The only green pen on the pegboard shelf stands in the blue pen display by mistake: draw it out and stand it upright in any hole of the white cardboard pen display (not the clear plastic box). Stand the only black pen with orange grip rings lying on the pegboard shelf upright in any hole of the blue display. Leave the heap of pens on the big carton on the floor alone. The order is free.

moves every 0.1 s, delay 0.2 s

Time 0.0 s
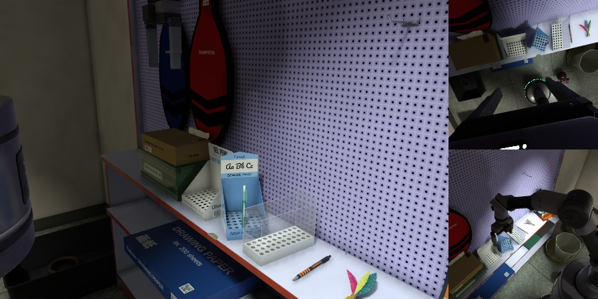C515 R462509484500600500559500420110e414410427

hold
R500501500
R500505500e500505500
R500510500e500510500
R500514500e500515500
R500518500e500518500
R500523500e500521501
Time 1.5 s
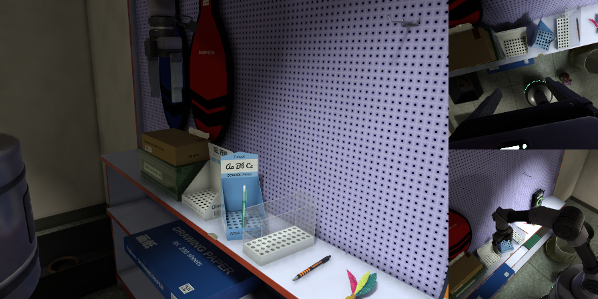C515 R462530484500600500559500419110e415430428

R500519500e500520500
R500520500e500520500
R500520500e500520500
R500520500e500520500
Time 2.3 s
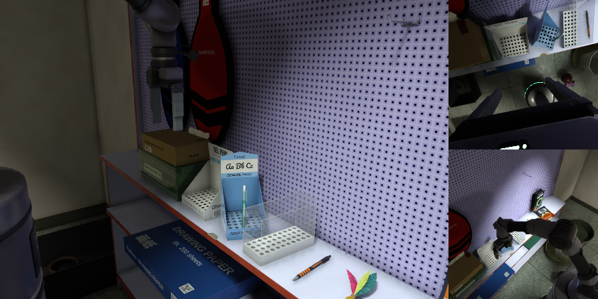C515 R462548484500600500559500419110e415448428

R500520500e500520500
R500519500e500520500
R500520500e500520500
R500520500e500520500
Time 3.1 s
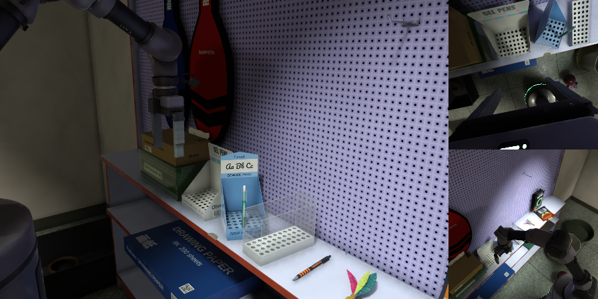C515 R462566484500600500559500419110e415466428

hold
hold
R509503496500500500460
R520505492500499500460
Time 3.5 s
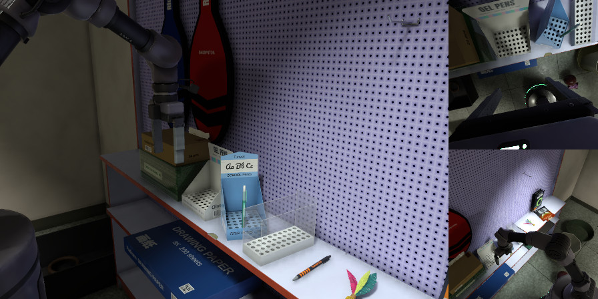C515 R462569484500600500559500419110e414470427

R533506488501499499460
R542507485501499498460
R547509482501498498460
R550510482501497498460
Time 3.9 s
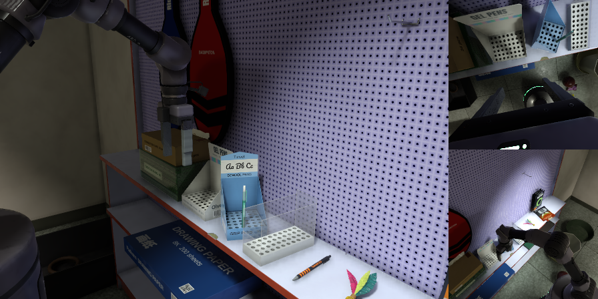C515 R470570481501600501560500420085e419472427

R551509482501497497500
R550509482502497496500
R548508482502497495500
R545507483501497495500
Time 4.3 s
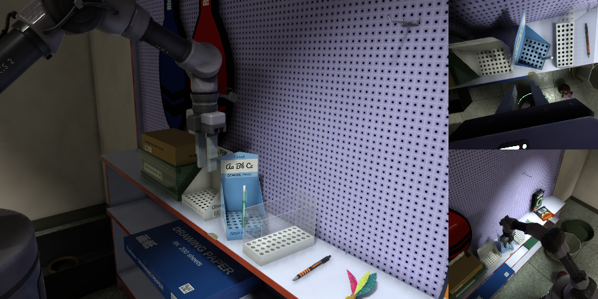C515 R491574473502600502563500422030e430480425

R535506487501497495500
R525505492501498496500
R513502496
R504501499
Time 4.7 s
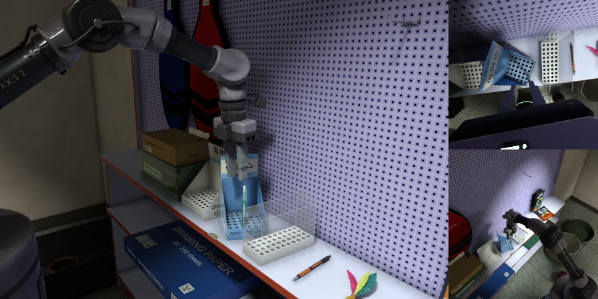C515 R510577466507600505567498425030e439487422

R500499500500499499500
hold
hold
hold
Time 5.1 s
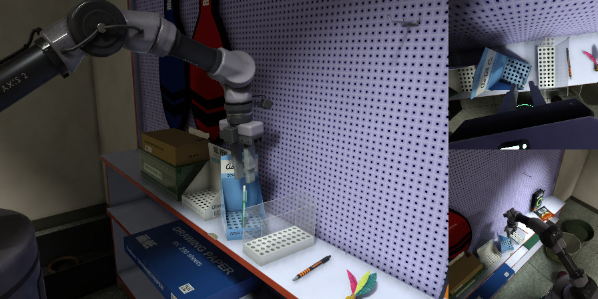C515 R513578465509599505567498426030e441489422

hold
R500507500502500500500
R501514499503501499500
R500518498
R500518499
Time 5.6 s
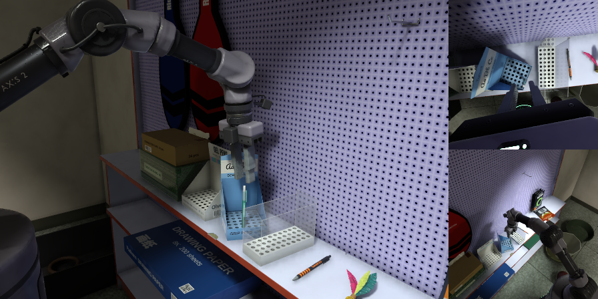C515 R513579465510599506568498426030e441488422

R500519499
R500519499
R500517500
R500513500
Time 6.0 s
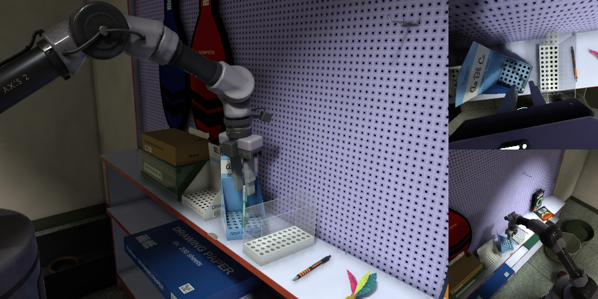C515 R513587464510599508567499426030e442490422

R500507500
hold
hold
hold
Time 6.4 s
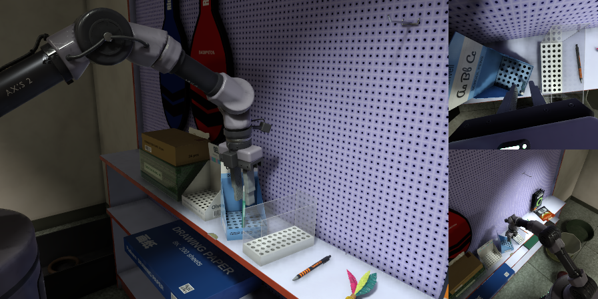C515 R513593464510599508567499426030e443492422

R500500500500500500470
hold
hold
hold
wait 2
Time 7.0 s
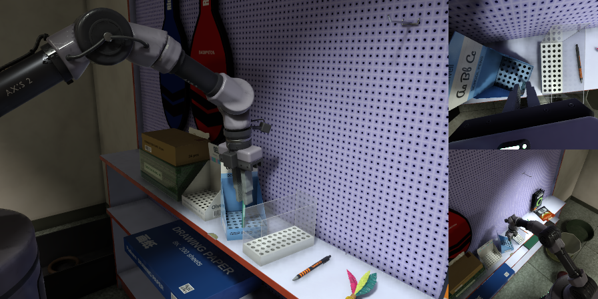C515 R513593464510599508567499426009e443492422

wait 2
R500491500
R500481500
R498472500
R494467501501501501500
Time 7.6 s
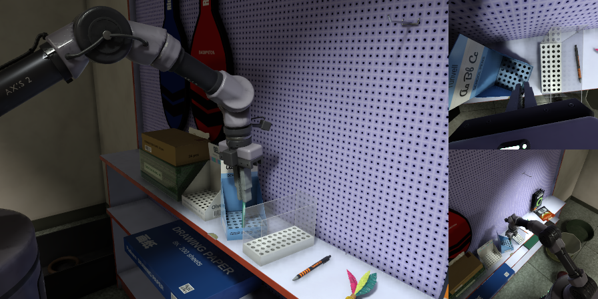C515 R513590464511599508567499426008e443492422

R486463503501503501500
R478462505501504500500
R470466512501502500500
R466472519501500501500
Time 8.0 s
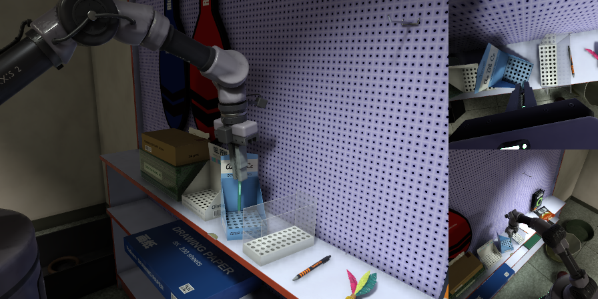C515 R509575465511599509565500424008e438484420

R466482526501499501500
R467491531501497501500
R470503535500497501500
R474514538499498501500
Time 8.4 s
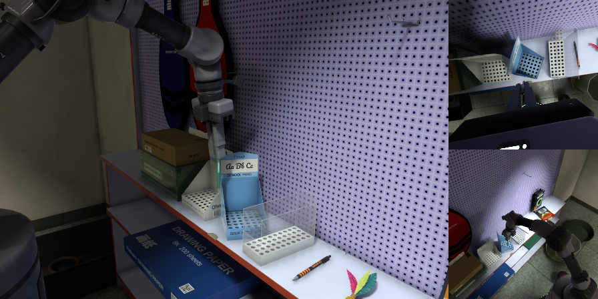C515 R495565474512599511565501424008e427474420

R480522539
R483526537500499501500
R486527533
R489527528
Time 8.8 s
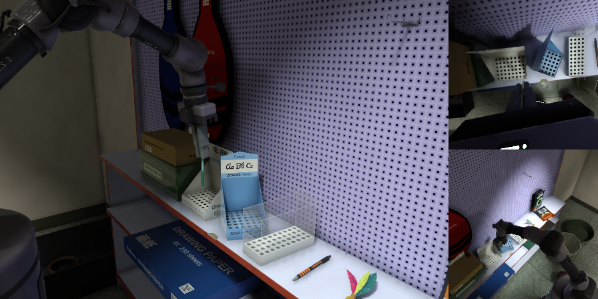C515 R484571490510599509567500425008e424478429

R494523517
R498518506501500499500
R500510501
hold
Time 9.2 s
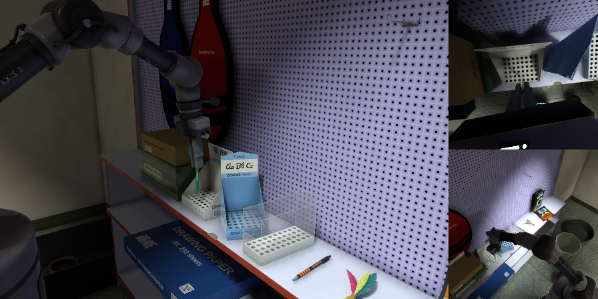C515 R480582500510599509567500426008e425485438

hold
hold
R500500500
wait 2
R500501500
R500504500
R500505500
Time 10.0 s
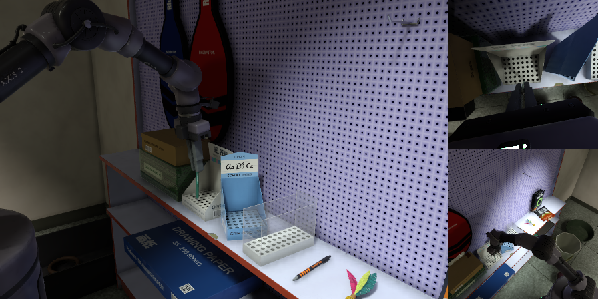C515 R480584500510599510567500426008e425486438

R500505501
R500505501
R500505500
R500505500
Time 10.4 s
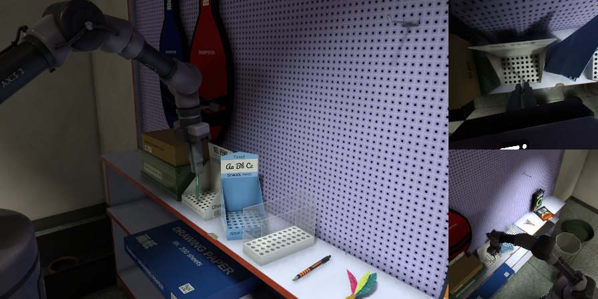C515 R480586500510599509567500426008e425487438

R500505500
R500505500
R500505500
R500505500
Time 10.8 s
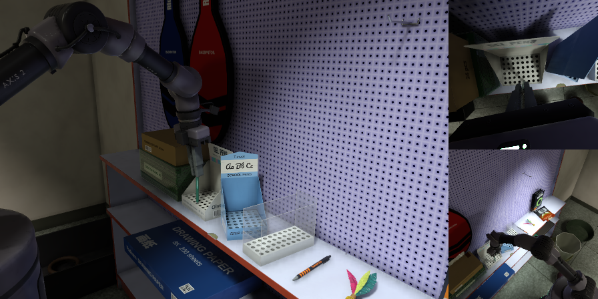C515 R480588501510599510567500426008e426488439

R500506500
R500506500
R500505500
R500505500
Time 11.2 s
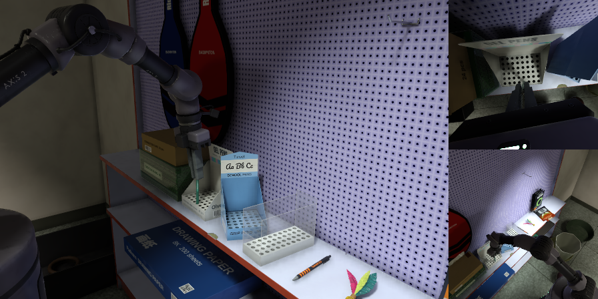C515 R480590501510599509567500426008e426489440

R500505500
R500504500
hold
hold
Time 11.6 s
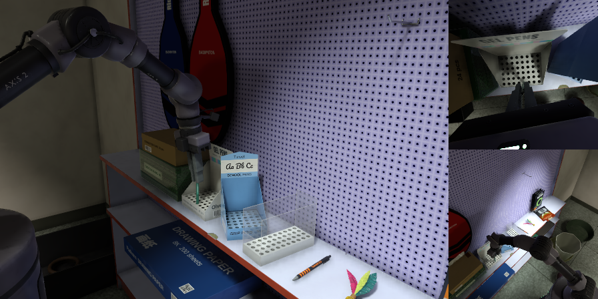C515 R480593501510599510567500426008e426490440

R500501500500500500510
R500501500500500500509
hold
R500500500
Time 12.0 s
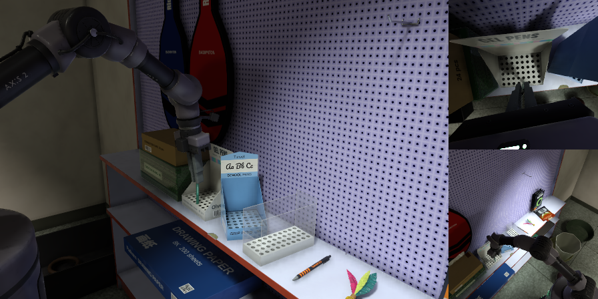C515 R480593501511599510567500426008e426490440

hold
hold
hold
hold
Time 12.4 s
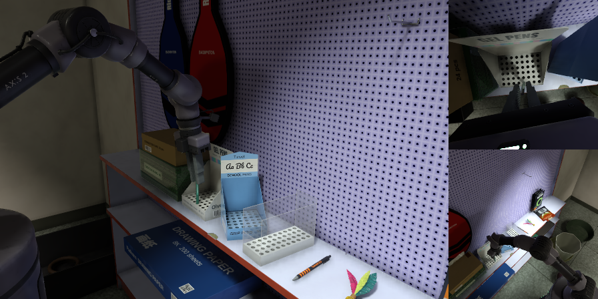C515 R480593500510599510567500426017e426490440

hold
R500490500500500500504
R500478500
R501468497
R503462492499501500500
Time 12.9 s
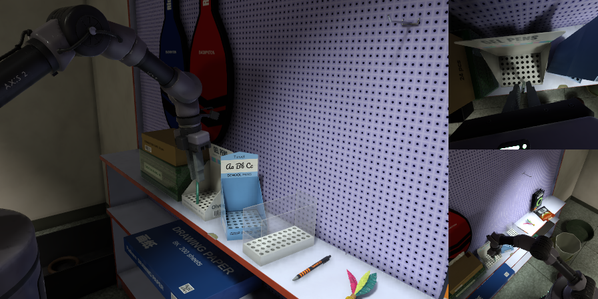C515 R480590501511599510567500426017e426489440

R508464479499504500500
R513470466500506501500
R519477458500505501500
R523484456500503501500
